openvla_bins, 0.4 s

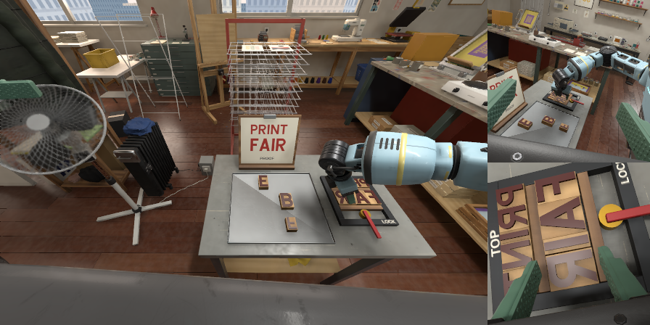R 369 106 583, 54 59 59, 1 70 -71, 63. L -277 -58 180, 95 -17 26, 30 68 -67, 110. Base. Camera 543, 0 -71 -71

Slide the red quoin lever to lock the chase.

135 131 106 129 91 87 65 128 128 128 128 128 128 255 128 128 128
